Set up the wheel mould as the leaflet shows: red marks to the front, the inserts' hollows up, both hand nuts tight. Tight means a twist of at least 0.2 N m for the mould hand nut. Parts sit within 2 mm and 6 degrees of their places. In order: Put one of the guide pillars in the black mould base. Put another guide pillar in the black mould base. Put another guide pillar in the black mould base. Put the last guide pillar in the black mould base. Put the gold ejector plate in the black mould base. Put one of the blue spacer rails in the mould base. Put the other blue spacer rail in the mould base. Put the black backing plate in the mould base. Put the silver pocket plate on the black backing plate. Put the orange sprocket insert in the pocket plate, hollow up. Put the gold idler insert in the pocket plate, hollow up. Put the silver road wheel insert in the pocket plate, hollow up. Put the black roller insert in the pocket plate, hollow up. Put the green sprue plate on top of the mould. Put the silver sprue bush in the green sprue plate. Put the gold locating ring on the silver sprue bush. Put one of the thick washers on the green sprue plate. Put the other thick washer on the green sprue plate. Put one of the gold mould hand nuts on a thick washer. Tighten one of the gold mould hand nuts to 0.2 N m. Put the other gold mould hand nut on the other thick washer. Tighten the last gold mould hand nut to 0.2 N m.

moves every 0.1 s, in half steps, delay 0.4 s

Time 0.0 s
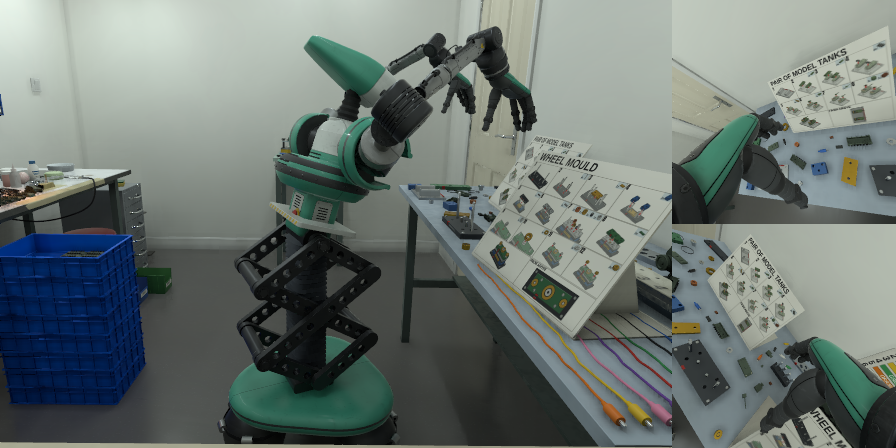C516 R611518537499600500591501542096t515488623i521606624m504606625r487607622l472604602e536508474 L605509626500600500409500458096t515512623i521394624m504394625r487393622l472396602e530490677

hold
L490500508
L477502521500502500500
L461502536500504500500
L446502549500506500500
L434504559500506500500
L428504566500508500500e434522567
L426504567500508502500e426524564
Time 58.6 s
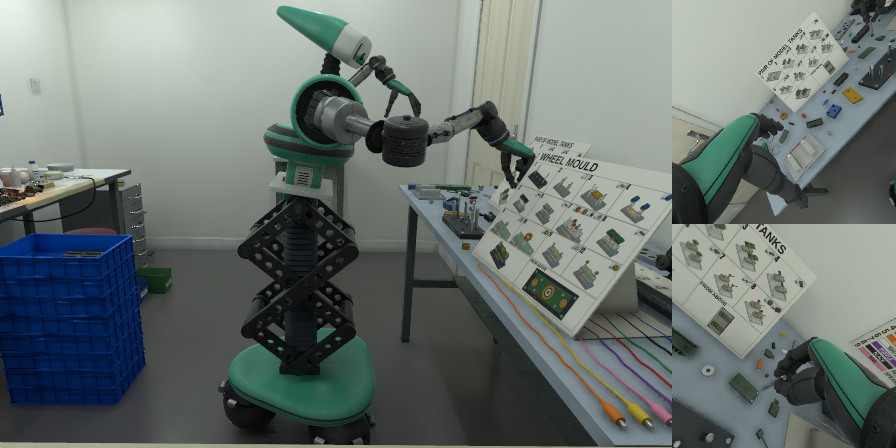C516 R626556552510600501598490516001t516540624i524556625m507555625r490542556l478541551e537523485 L567515688500600500403500525096t515512623i521394624m504394625r487393622l472396602e485517728

R441484510502462502500
R439490511500462502500
R440500508500464500500
R451534508500468500500
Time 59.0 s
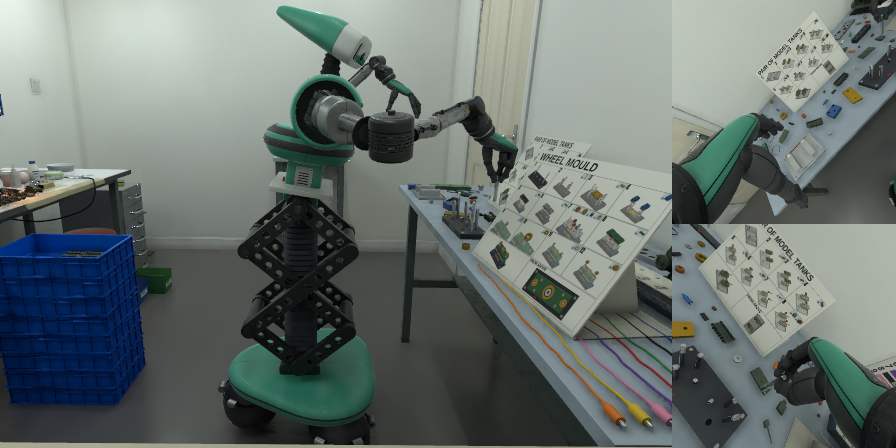C516 R613553555509600503590490542001t516540624i524556625m507555625r490542556l478541551e529520480 L567515688500600500403500525096t515512623i521394624m504394625r487393622l472396602e485517728

R464568505500476502500
R480584502500486502500
R494582499t501507498m499495498r500501500
R500566500
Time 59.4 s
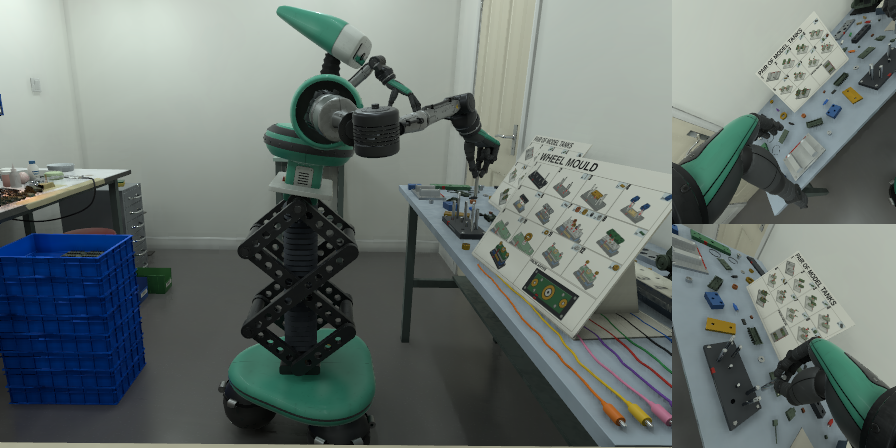C516 R600552558509599505575490565001t516540624i524556625m507555625r490542556l478541551e521518476 L567515688500600500403500525096t515512623i521394624m504394625r487393622l472396602e485517728

R500544500
R500522500
hold
hold
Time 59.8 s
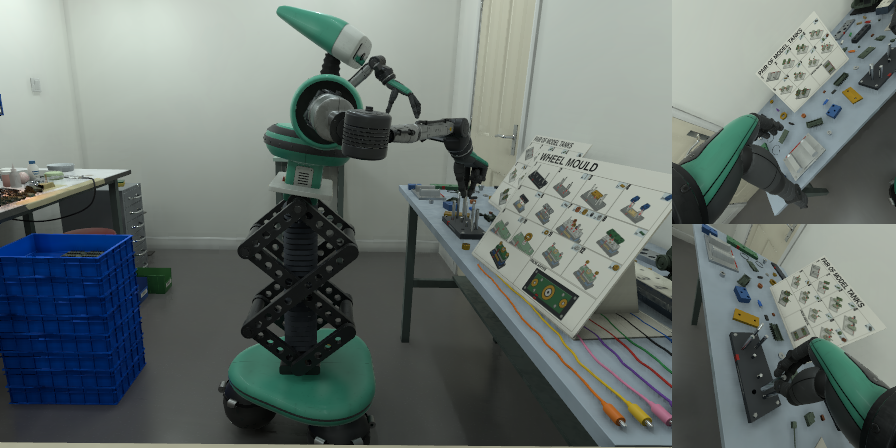C516 R596569558507600506569491572001t516539624i524556625m506555625r490543556l478541551e518521476 L567515688500600500403500525096t515512623i521394624m504394625r487393622l472396602e485517728

hold
hold
R500500500
hold
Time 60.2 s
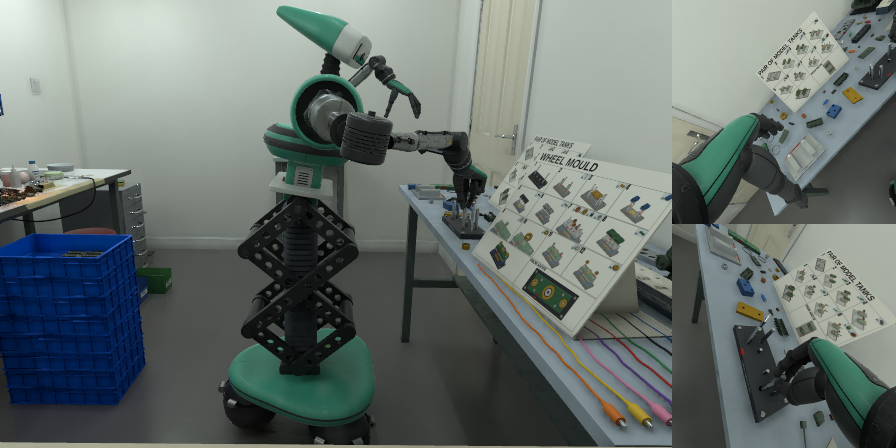C516 R596574558507600506569491571000t516539624i524556625m506554625r490543556l478541551e519522476 L567515688500600500403500525096t515512623i521394624m504394625r487393622l472396602e485517728

hold
R500502500502500502500
R502506500505500503500
R502508500t500508498m500498499
R500506500
R498506500
R498508500
R500510500
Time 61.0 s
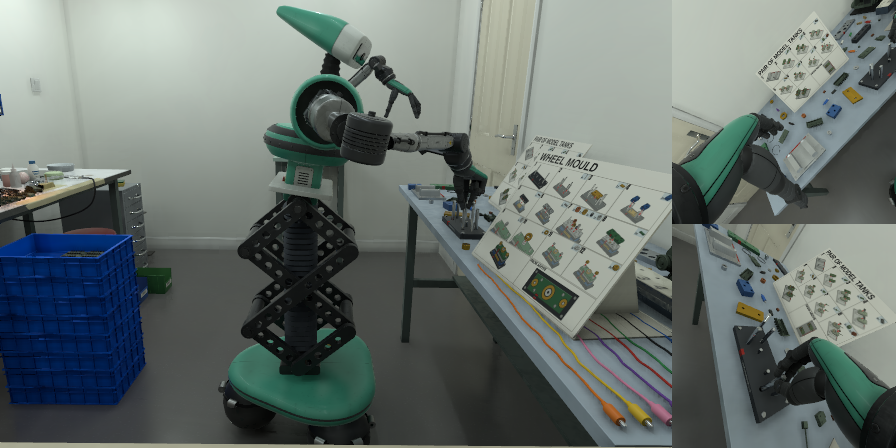C516 R597575558506599508570490571000t516539624i524556625m506554625r490543556l478541551e519522476 L567515688500600500403500525096t515512623i521394624m504394625r487393622l472396602e485517728

R502510500
R500510500
R500508500
R500506500
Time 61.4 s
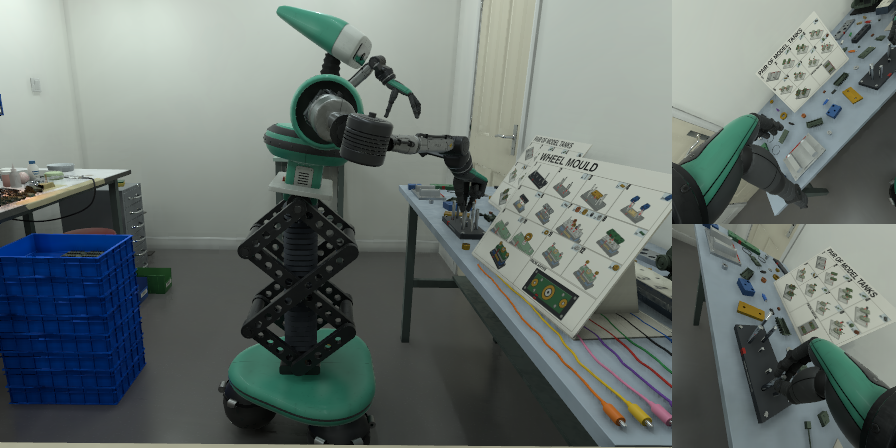C516 R596577558506599508569490571000t516540624i524556625m506554625r490543556l478541551e519523476 L567515688500600500403500525096t515512623i521394624m504394625r487393622l472396602e485517728

hold
hold
hold
hold
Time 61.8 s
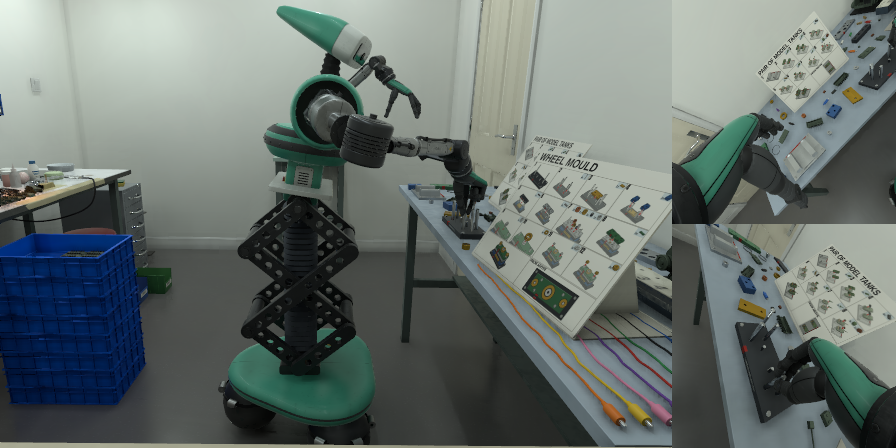C516 R597579558506599508569490571000t516540624i524556625m506554625r490543556l478541551e519523477 L567515688500600500403500525096t515512623i521394624m504394625r487393622l472396602e485517728

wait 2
Ri499496499m500498499
Rt500500499i500501500m501503500r500499504l500500502
Rt499493500i500506500m501508500l501498507
Rt499490500i500507500m501509500r500498508l500499505
Rt499489500i500507500m500508500r500498507l500499503
Rt500495500i500504500m500503500l500500502
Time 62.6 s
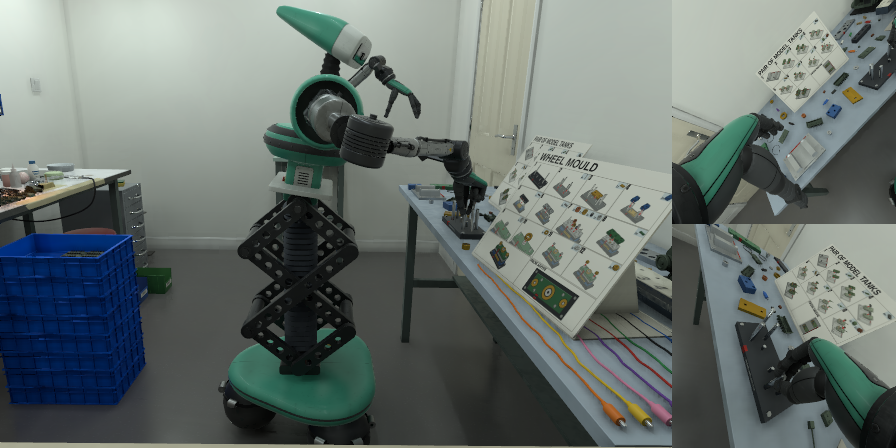C516 R597579558506599508569490571001t516540624i524556625m506555625r490543557l478541552e519523477 L567515688500600500403500525096t515512623i521394624m504394625r487393622l472396602e485517728

Ri500501500r499500504
Rr499500504
Rr499500504l500500501
hold
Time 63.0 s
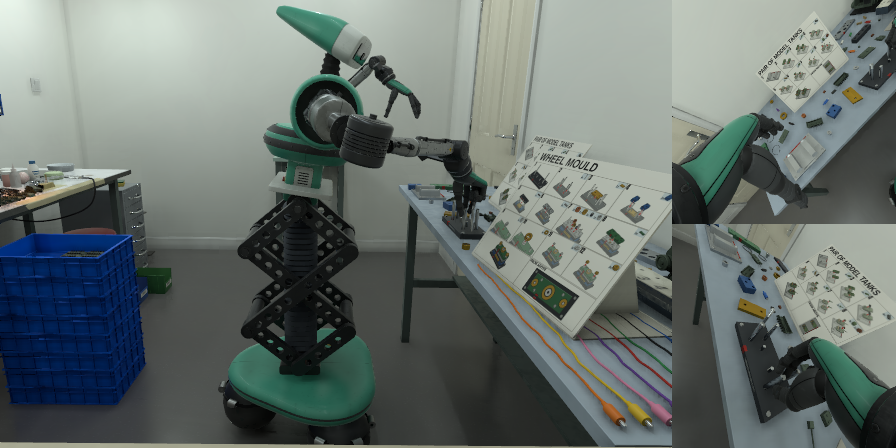C516 R597578558506599508569490571020t515529624i524564625m506564625r490540564l478540557e519523477 L566515688500600500403500525096t515512623i521394624m504394625r487393622l472396602e485517728

Rr500501503
Rl501499501
hold
R500494500t500494500i500506500m500506500
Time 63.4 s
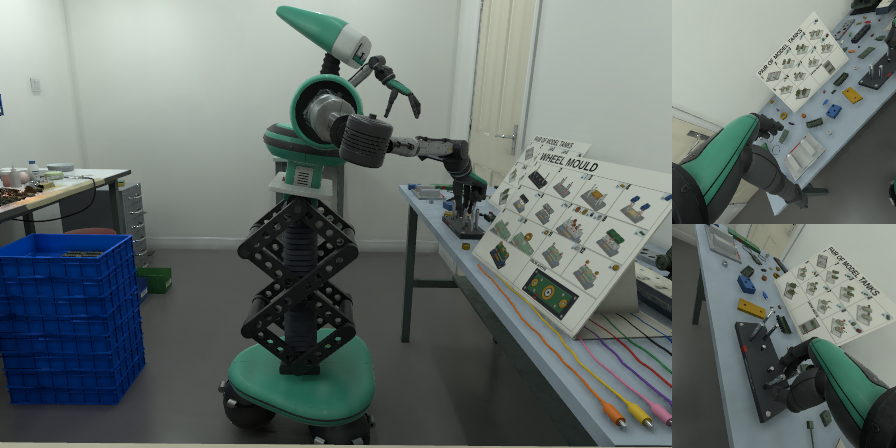C516 R597578558507599508569490571019t515530624i524564625m507564625r489539566l478540559e519523477 L566515688500600500403500525096t515512623i521394624m504394625r487393622l472396602e485517728

R500476500t500488500i500512500m500512500
R502458508500498500500t500484500i500516500m500516500r500500499e508486500
R503446522500494500500t500487500i500513500m500513500
R507444545498490502500r500500498
R515450572498484502500r500500498
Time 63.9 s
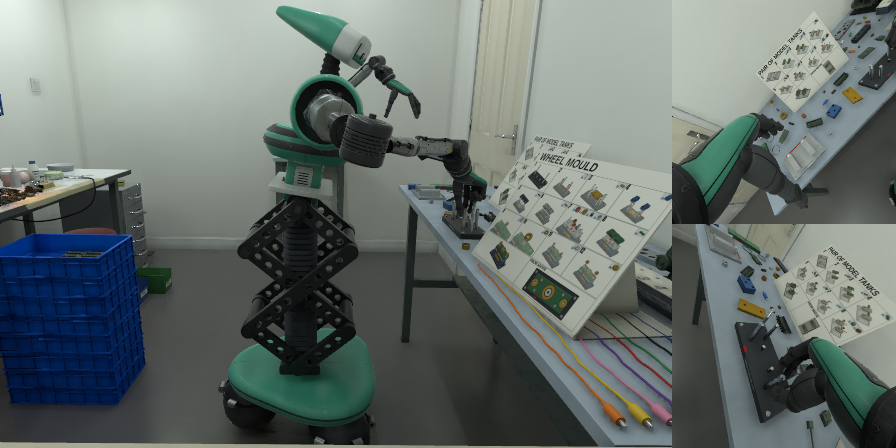C516 R596577558506599508570490571025t515527624i524567625m507567625r490540569l479539560e519522476 L567515688500600500403500525096t515512623i521394624m504394625r487393622l472396602e485517728

R521458590496480503500
R522464596496478501500
R521474600496478501500
R521486602496476501500e585508576
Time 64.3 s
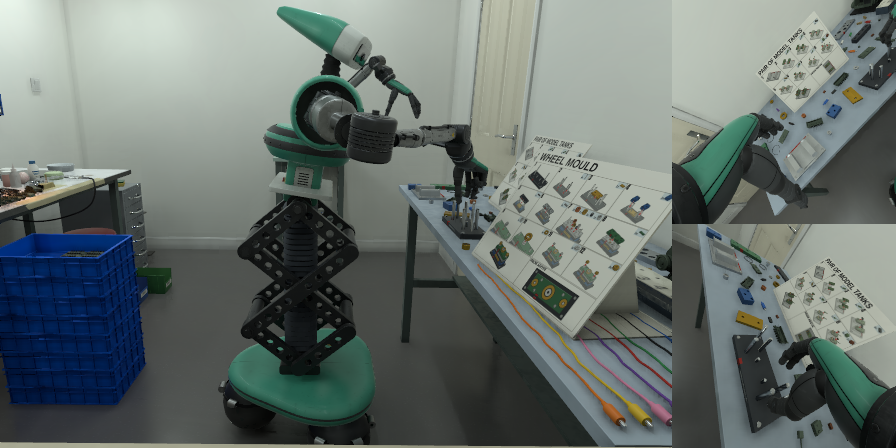C516 R598566565505600508565491575055t515512624i524582625m507582625r490540567l479539560e528523480 L566515688500600500403500525096t515512623i521394624m504394625r487393622l472396602e485518728

R521500602496476501500
R521512600496478501500
R519532592496480501500
R517556580498482498500
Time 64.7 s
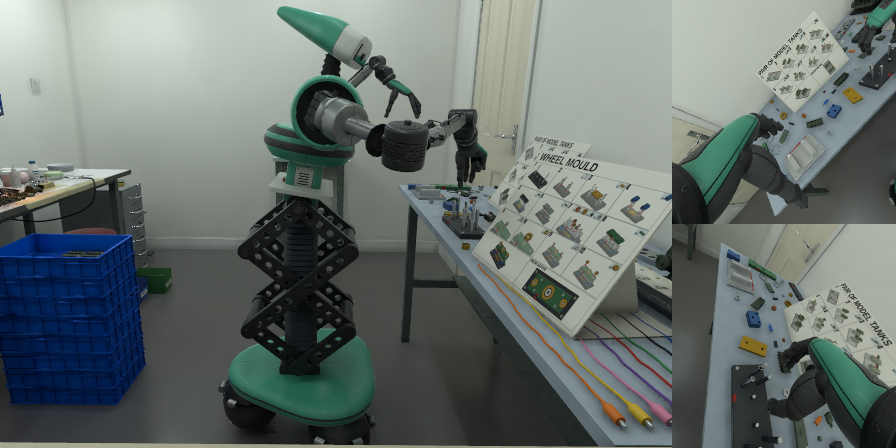C516 R603560586502600506552494585056t515512624i524582625m507582625r490540566l479539560e547527494 L567515688500600500403500525096t515512623i521394624m504394625r487393622l472396602e485518728

R514570556500488498500
R506578527500494498500
R503572505e493524506
R500556498
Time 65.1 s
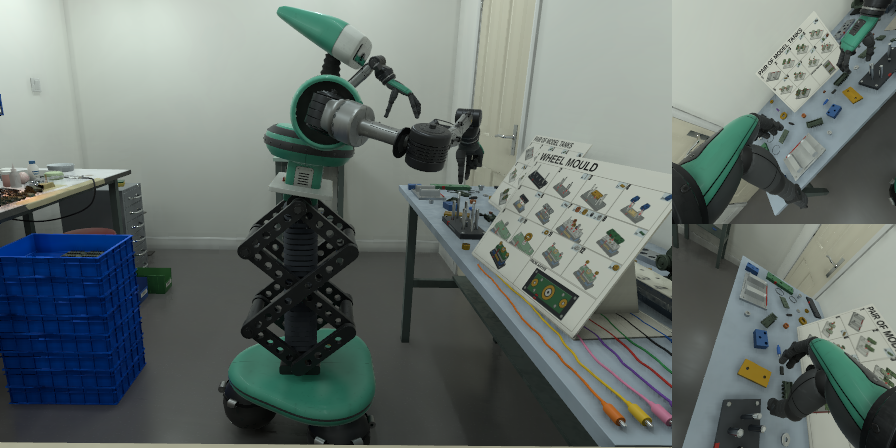C516 R607564607500600502537498593056t515512624i524582625m507582625r490540566l479539560e560530512 L567515688500600500403500525096t515512623i521394624m504394625r487393622l472396602e485518728

R501534496
hold
R500502500
hold
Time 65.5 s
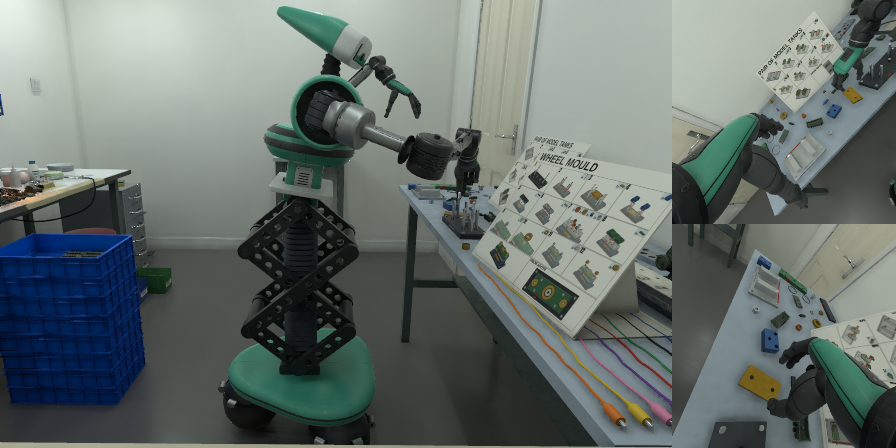C516 R608580613501600501533499594056t515512624i524582625m507582625r490540566l479539560e559535516 L567515688500600500403500525096t515512623i521394624m504394625r487393622l472396602e485517728

hold
hold
hold
hold
R493516507
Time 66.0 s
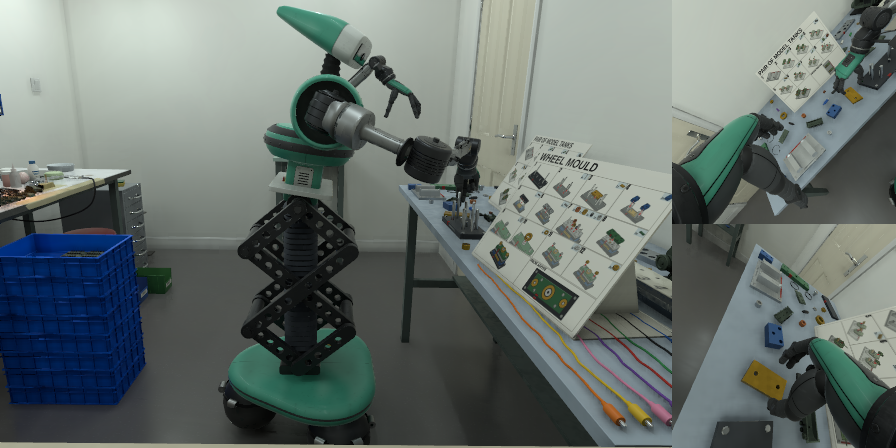C516 R608583612501600502533498594056t515512624i524582625m507582625r490540566l479539560e559536516 L567515688500600500403500525096t515512623i521394624m504394625r487393622l472396602e485518728

R487534515500500502500
R488542513
R493538506
R498530502
R498522500
R500510500
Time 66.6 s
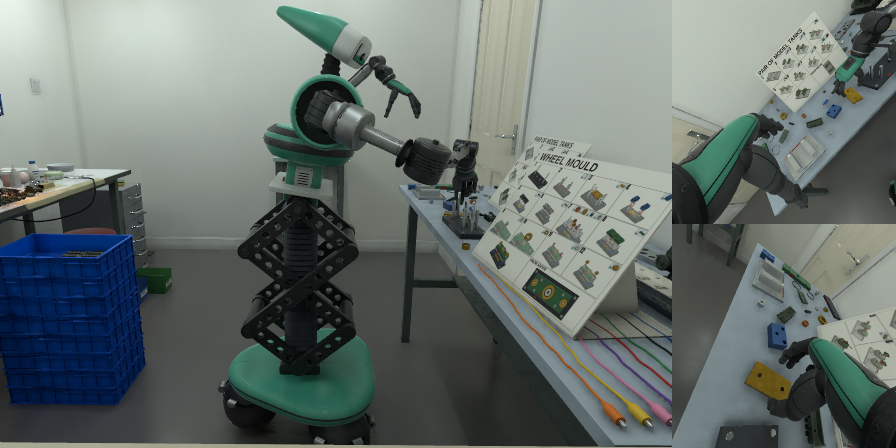C516 R607588614500600502533498594056t515512624i524582625m507582625r490540566l479539560e559539517 L567515688500600500403500525096t515512623i521394624m504394625r487393622l472396602e485518728

R500504500
hold
hold
Rt500504500i500497500m500498500
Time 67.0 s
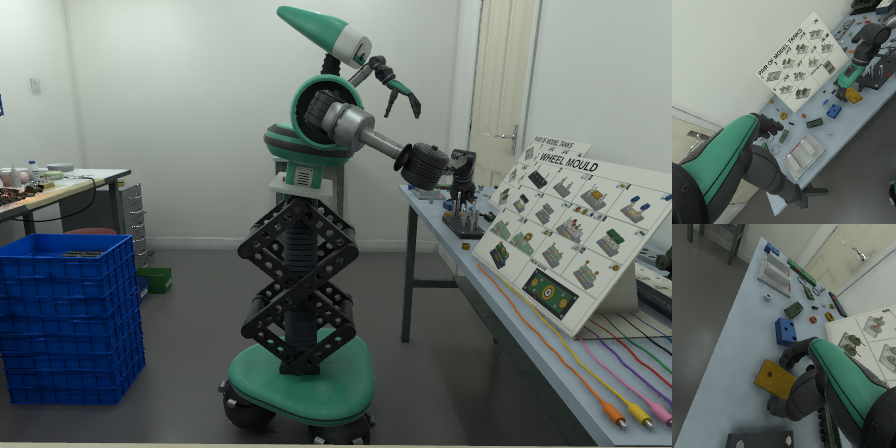C516 R606593615500600502533498594056t515511624i524582625m507582625r490540566l479539560e558541518 L567515688500600500403500525096t515512623i521394624m504394625r487393622l472396602e485517728

Rt500506500i500495500m500495500
Ri500495500
Ri500495500m500495500
Rt500505500i500495500m500496500
Ri500495500m500496500
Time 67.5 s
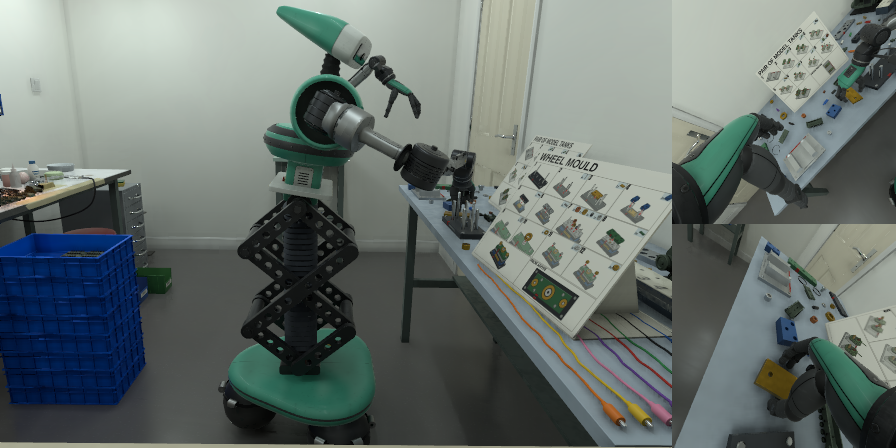C516 R606593615500600502533499594053t515512624i524580625m507581625r490540566l479539560e558541518 L567515688500600500403500525096t515512623i521394624m504394625r487393622l472396602e485518728

Rt500505500i499500500m500496500
Ri500501500m500496500
Rt500506500m500499500
Rm500501500
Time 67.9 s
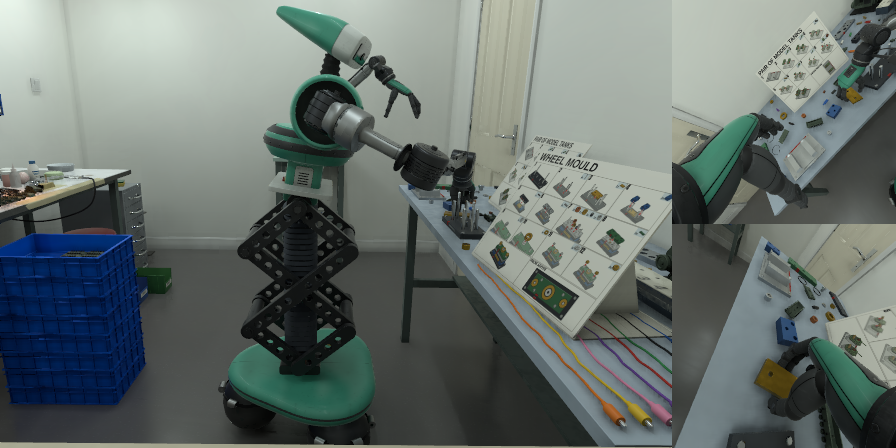C516 R606593615500600502533499594046t515514624i524574626m507575625r490540566l479539560e558541518 L566515688500600500403500525096t515512623i521394624m504394625r487393622l472396602e485518728

Rt500506500
hold
Rt501506500
Rt501502500i500499500
Rt501514498i499493499m499494499r500500499l500501499
Rt502527493i498487497m499488496r500500497l500500497
Rt503536489i498483496m499484495l501500497
Rr500500497l501500497
Rt503535489i499483496m500484495r500500497l501501497
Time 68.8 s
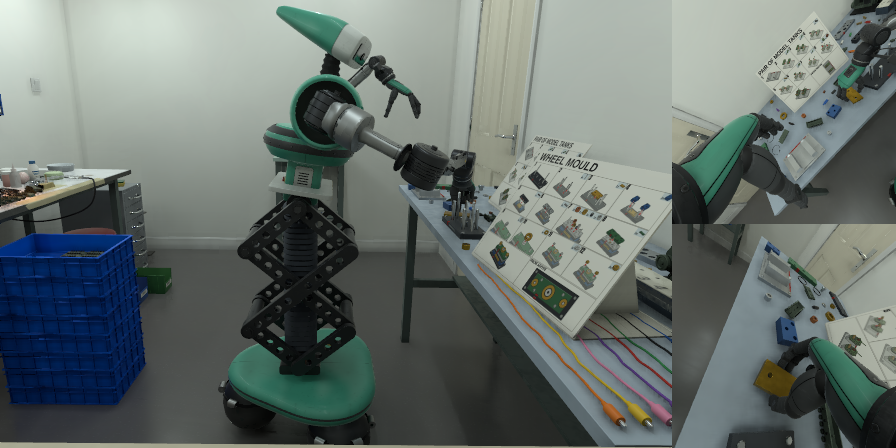C516 R606593615500600501533499594043t515516625i524575626m507575625r490540566l479539560e558541518 L566515688500600500403500525096t515512623i521394624m504394625r487393622l472396602e485518728

hold
Rr500500497l500500498
R500500500r500501497l500500498
R500484500
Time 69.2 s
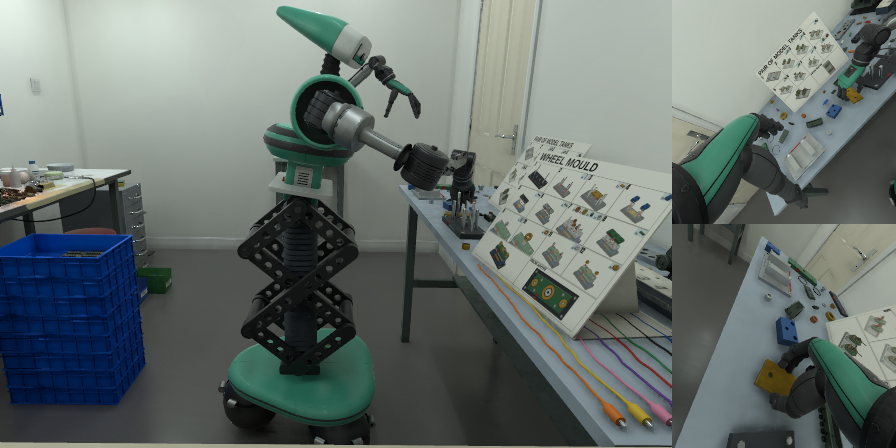C516 R606593615500600501533499594038t515519624i523572625m506573625r490540563l479539556e558541518 L566515688500600500403500525096t515512623i521394624m504394625r487393622l472396602e485518728

R500464498502502500500r500501497l500501498
R498440490502508498500
R496426480500518500500e503468473
R495422468500526500500m499483494r500501499l500501499e497464466
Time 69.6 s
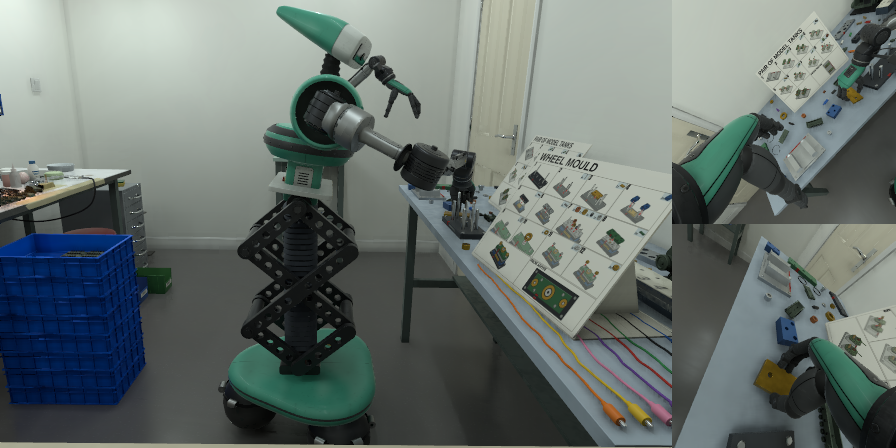C516 R606593615500600501533499594038t515520624i524572625m507573625r490540559l479540553e558541518 L567515688500600500403500525096t515512623i521394624m504394625r487393622l472396602e485518728

R496424460500532500500e492466461
R495422458500536500500
R493426458498536500500t504534489r500501499
R495430458498536500500
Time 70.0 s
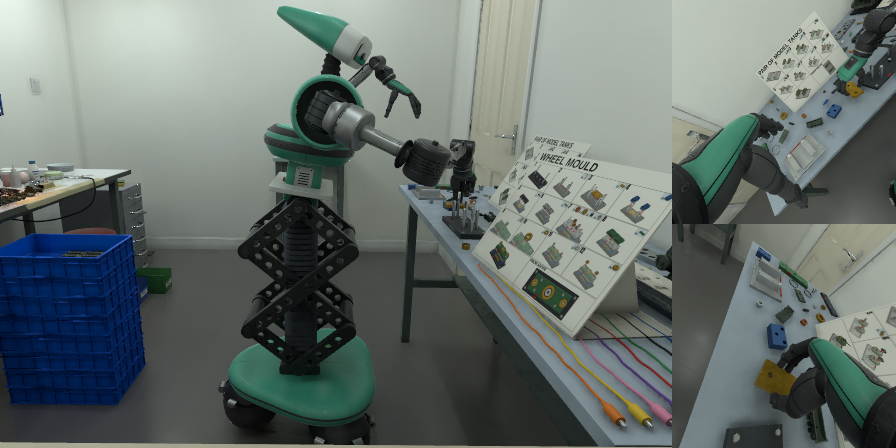C516 R606580612500600502542498591038t514520624i524572625m507573625r490541557l478541552e558535512 L567515688500600500403500525096t515512623i521394624m504394625r487393622l472396602e485518728

R495438458500536502500
R495448456500536500500
R495458456498536500500
R495468458498536500500
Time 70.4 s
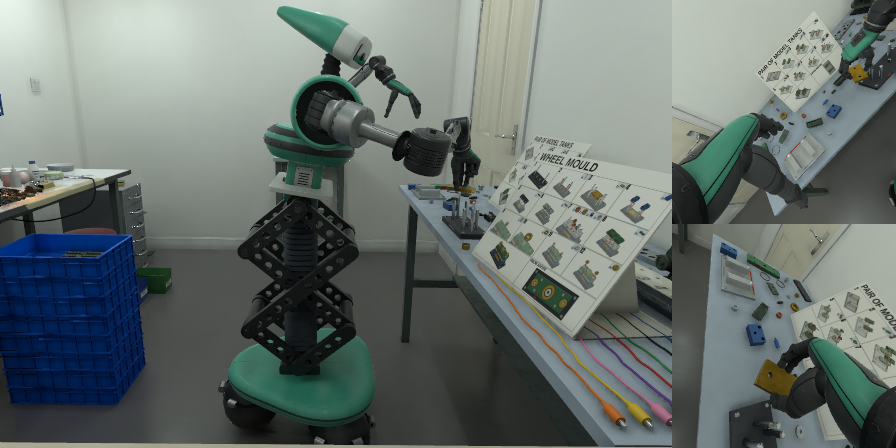C516 R605565603501600502564498577038t514520624i524572625m507573625r490542556l478542551e556529505 L567515688500600500403500525096t515512623i521394624m504394625r487393622l472396602e485518728

R495478458500536500500
R495486458500536500500
R495496458498536502500
R495504458498536502500e489492484
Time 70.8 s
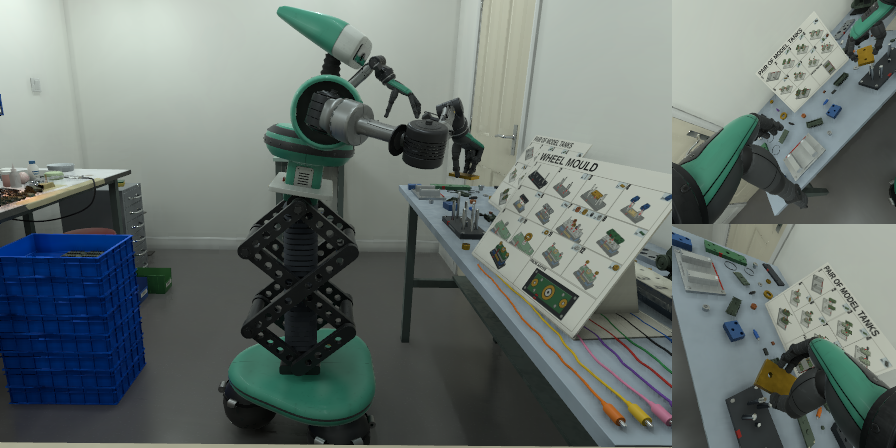C516 R604554593502600501583498556038t514520624i524572625m507573625r490542556l478542551e553525500 L567515688500600500403500525096t515512623i521394624m504394625r487393622l472396602e485518728

R495512458500536500500
R495524456500536500500
R495544458498534500500
R498570470498526500500
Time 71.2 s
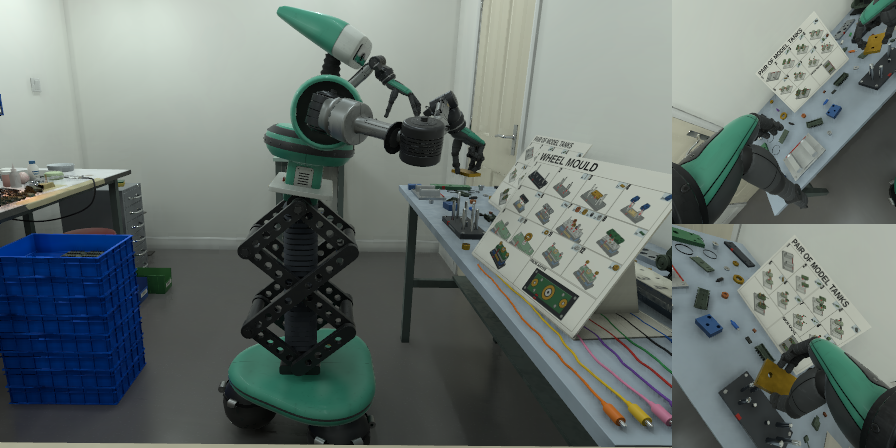C516 R603553584501600501595498532038t514520624i524572625m507573625r490542556l478542551e550524496 L567515688500600500403500525096t515512623i521394624m504394625r487393622l472396602e485518728

R499588484498516500500
R498590492
R500580498500502500500e489522498
R500560500
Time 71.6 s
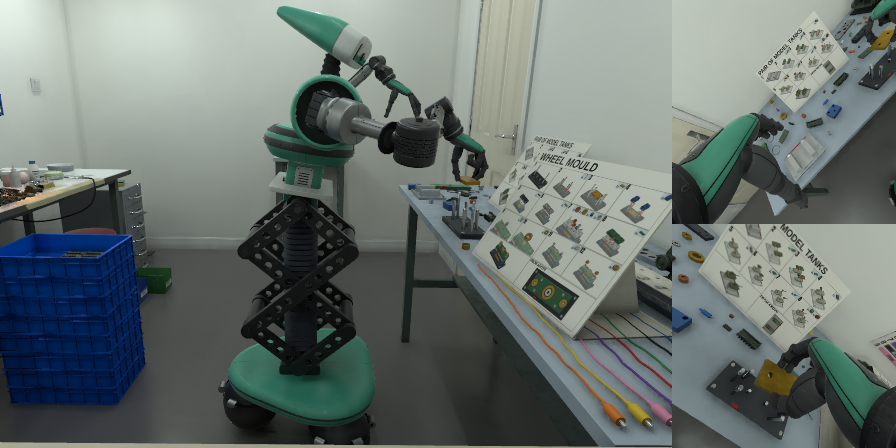C516 R602560575502600501600498506038t514520624i524572625m507573625r490542556l478542551e546527493 L567515688500600500403500525096t515512623i521394624m504394625r487393622l472396602e485518728

R500540500
R498520500
hold
hold
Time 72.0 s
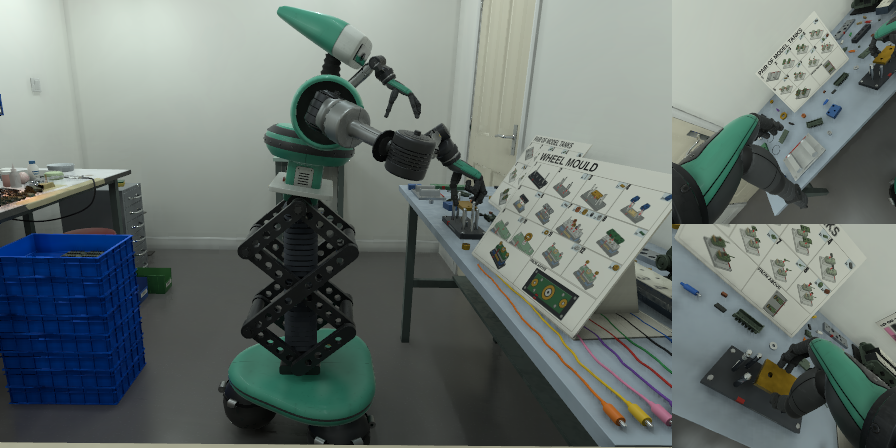C516 R602579574501600500600499501038t514520624i524572625m507573625r490542556l478542551e544532493 L567515688500600500403500525096t515512623i521394624m504394625r487393622l472396602e485518728

hold
hold
hold
hold
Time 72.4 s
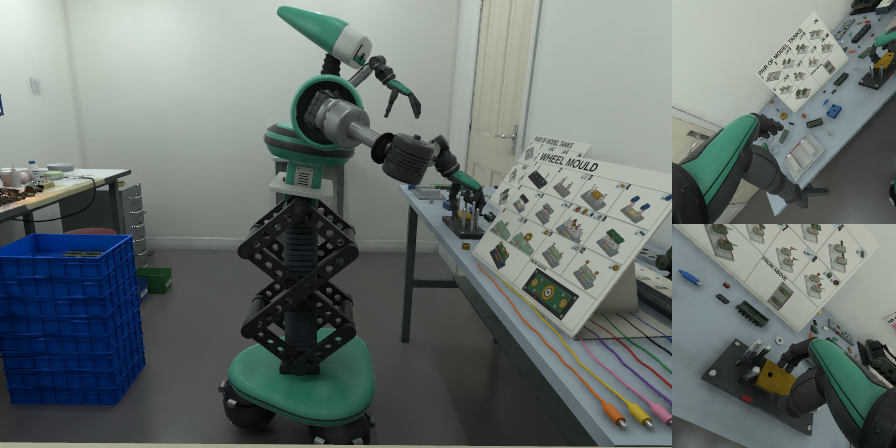C516 R602583574501600500600499501038t514520624i524572625m507573625r490542556l478542551e543534493 L567515688500600500403500525096t515512623i521394624m504394625r487393622l472396602e485518728

R500498502496502501500
R501500504494504501500
R501502504t505534489r499501500
R500504502
R498504500
R498504498
R500504500
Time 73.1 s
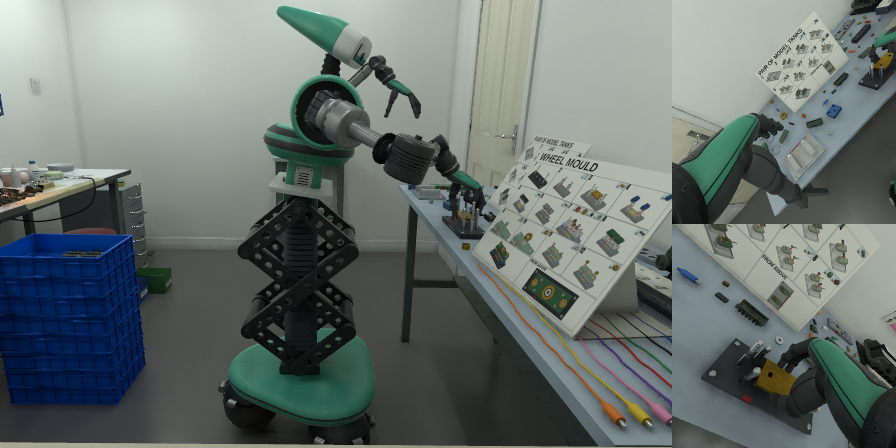C516 R602584574501600498600499500038t514520624i524572625m507573625r490542556l478542551e545534495 L567515688500600500403500525096t515512623i521394624m504394625r487393622l472396602e485518728

R500504500
hold
hold
hold
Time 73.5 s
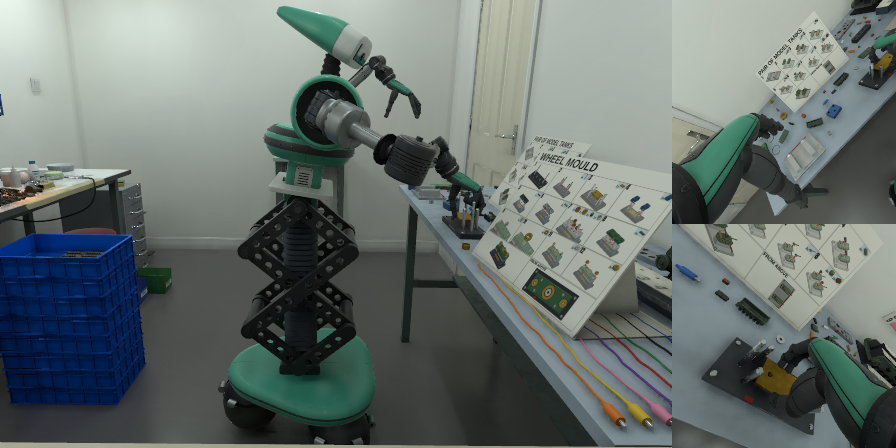C516 R602585574501600498600499500038t516520624i524572625m507572625r490543556l478542551e545535495 L567515688500600500403500525096t515512623i521394624m504394625r487393622l472396602e485518728

hold
hold
hold
hold
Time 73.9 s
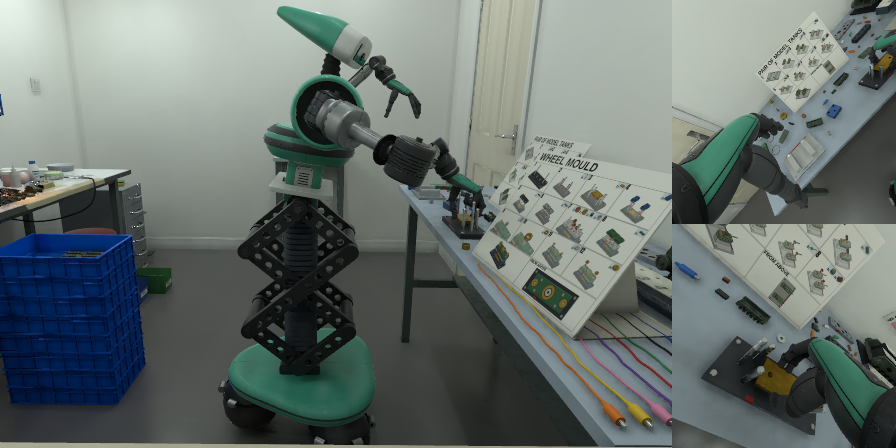C516 R602586574501600498600499500038t516520624i524572625m507573625r490543556l478542551e544535495 L567515688500600500403500525096t515512623i521394624m504394625r487393622l472396602e485518728

hold
hold
R498496502
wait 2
R498504500
R498510500
R500512500
R500510500
hold
Rt503534489
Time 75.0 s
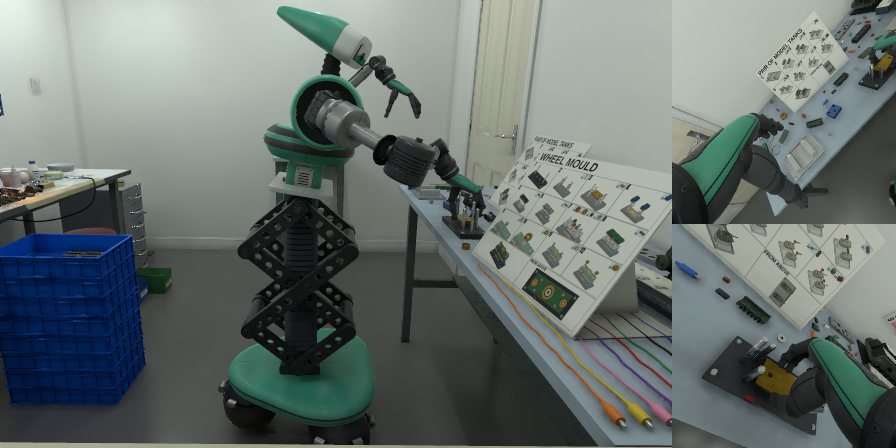C516 R602587574501600498600499500038t515520624i524572625m507573625r490543556l478542551e544535495 L567515688500600500403500525096t515512623i521394624m504394625r487393622l472396602e485518728

hold
hold
hold
hold
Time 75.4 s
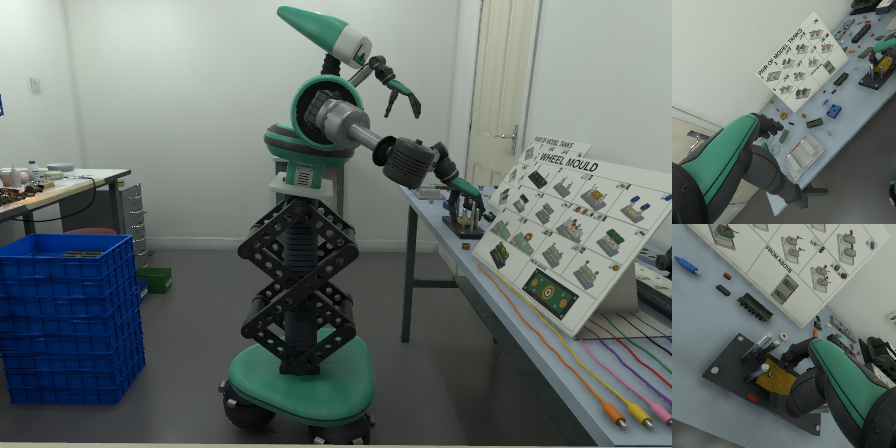C516 R602589574501600498600499500038t515520624i524572625m507573625r490543556l478542551e544536495 L567515688500600500403500525096t515512623i521394624m504394625r487393622l472396602e485518728

hold
R498500500t501518496i499491498m500491497
Rt501500500i500499500m500499500
Rt500499500i500501500m500501500
Rt500499500i500502500m500501500
Rt500499500i500502500m500502500
R500498500t500498500i500502500m500502500
Rt500493500i500507500m500508500r500498503l500499503
Rt500494500m500506500r500499503
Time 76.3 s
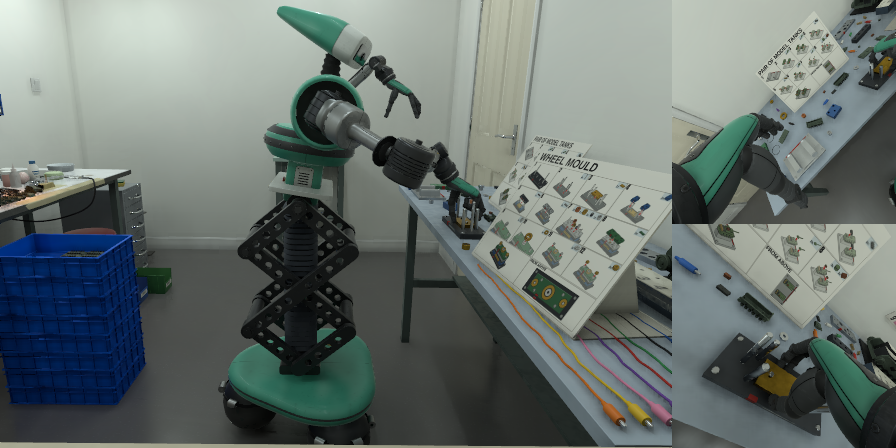C516 R602589574501600498600499500043t515517625i524575625m507575626r490543556l478542551e544536495 L567515688500600500403500525096t515512623i521394624m504394625r487393622l472396602e485518728

R500500500t500497500i499504500r500498506l501498506
Rr500500504
Rl500500503
Rr500500502l500500502
Rr500500502
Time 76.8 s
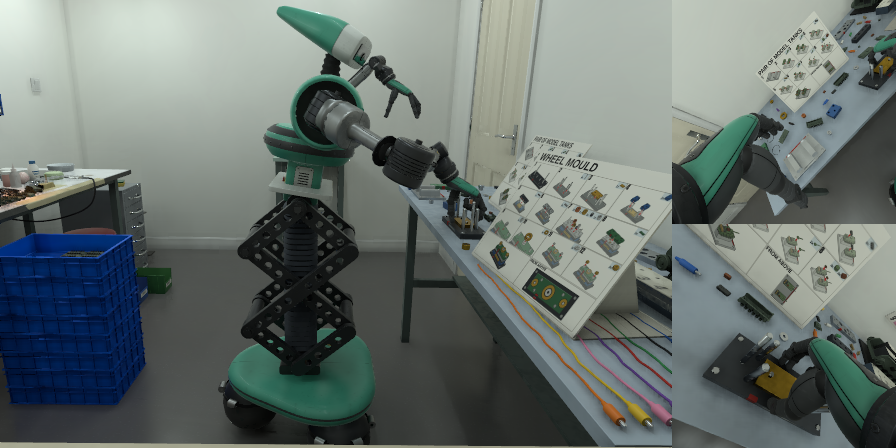C516 R602589574501600498600499500055t515511625i524581625m507582626r490542560l478540554e544536495 L567515688500600500403500525096t515512623i521394624m504394625r487393622l472396602e485518728

hold
Rr500500502l501500501
R500490500l501500501
R500472500r500499501
R499452494r500499501
R498440482
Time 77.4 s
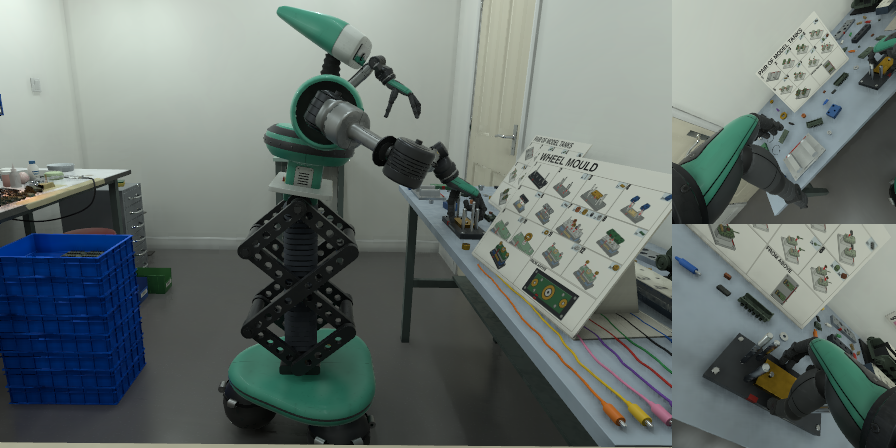C516 R602589574501600498600499500055t515512625i523581625m507582626r490541564l478539558e544536495 L567515688500600500403500525096t515512623i521394624m504394625r487393622l472396602e485518728

R496436462500496500500
R498434439500492500500e459452451
R496432423500492500500e443446442
R497432417500492500500
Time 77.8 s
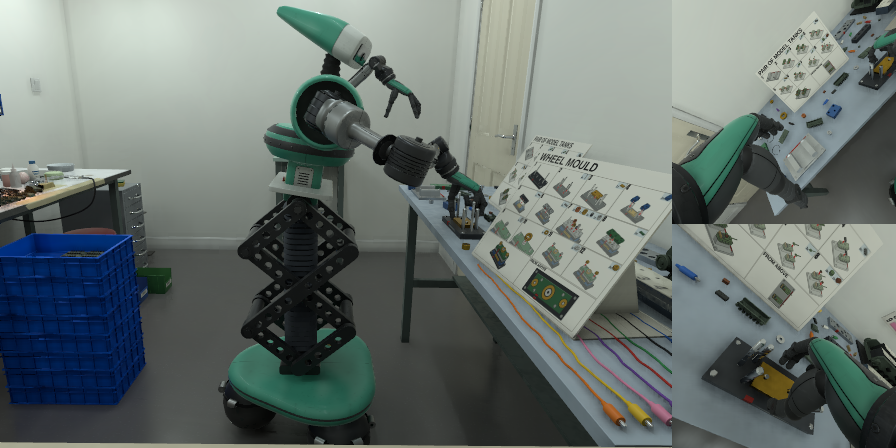C516 R602581573501600498600499500055t515512625i523581625m507582626r490540566l479539559e544533493 L567515688500600500403500525096t515512623i521394624m504394625r487393622l472396602e485518728

R493434418500490502500
R489432418500490502500
R482428422500492502500
R474428426500492502500
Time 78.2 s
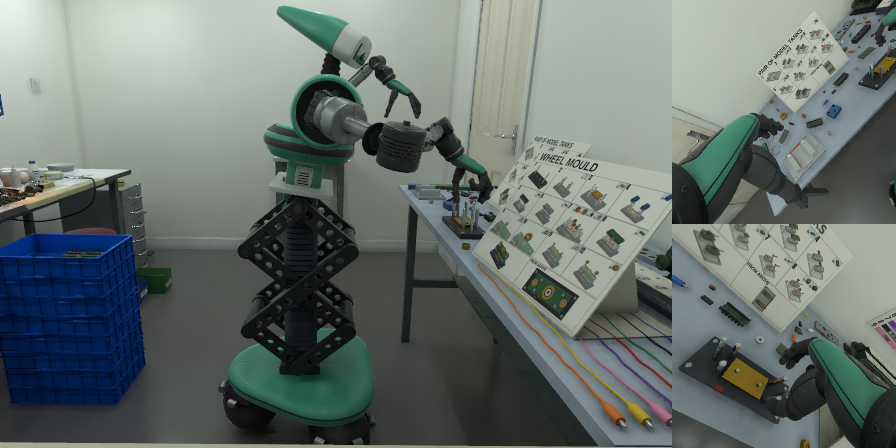C516 R601567560501600498600499505055t515512625i523581625m507582626r490540566l479539559e532523482 L567515688500600500403500525096t515512623i521394624m504394625r487393622l472396602e485517728

R465428432502492500500
R456428436502490500500
R449428441500490502500
R444428446500492502500
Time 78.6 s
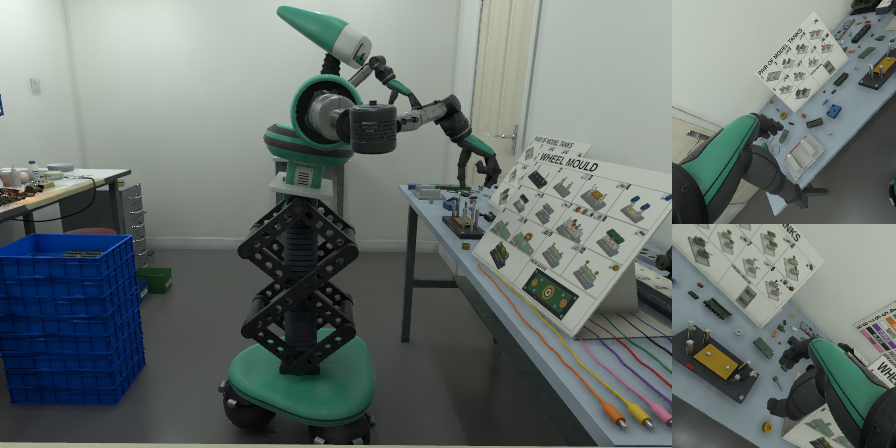C516 R598552542501600498599500511055t515512625i523581625m507582626r490540566l479539559e516513475 L567515688500600500403500525096t515512623i521394624m504394625r487393622l472396602e485517728

R439428451500492502500
R435430454500492502500e426494505
R436434458500492502500
R443440463500492502500
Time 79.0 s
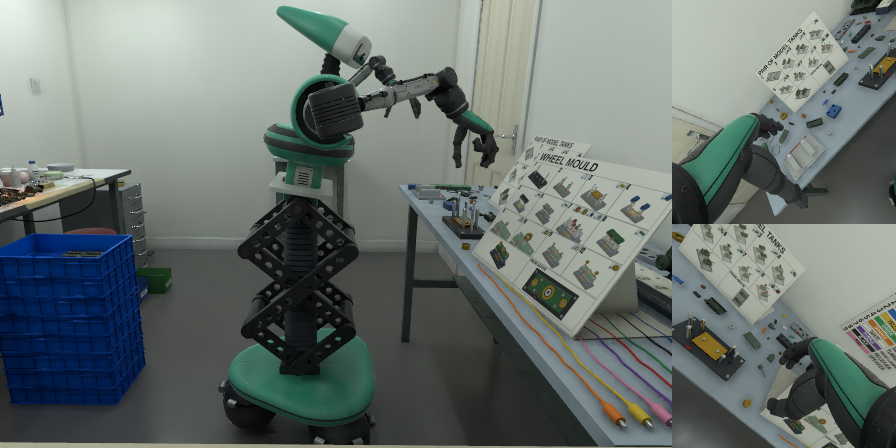C516 R588537529501600499598499518055t515512625i523581625m507582626r490540566l479539559e496506472 L567515688500600500403500525096t515512623i521394624m504394625r487393622l472396602e485517728

R455452469501494504500
R466466476501496504500
R480478484
hold
